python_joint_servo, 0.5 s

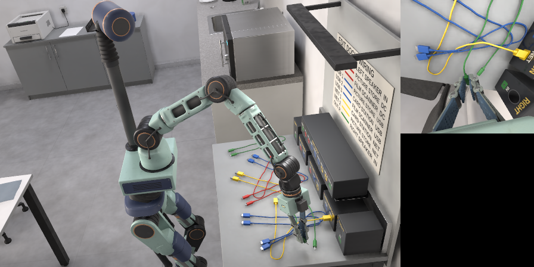R joints 10 54 -27 89 26 30 13, 554 -333 66, 14 -24 -96, 87 50 0, 11. Torso joints 397. Base. Camera 313 -1231 1160, -6 83 -55, 99 -2 -13
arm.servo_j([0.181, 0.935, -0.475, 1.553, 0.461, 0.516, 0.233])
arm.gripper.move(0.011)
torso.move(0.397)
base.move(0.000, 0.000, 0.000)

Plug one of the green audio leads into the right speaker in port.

arm.servo_j([0.568, 0.865, -0.079, 1.528, 0.340, 0.446, -0.513])
arm.gripper.move(0.000)
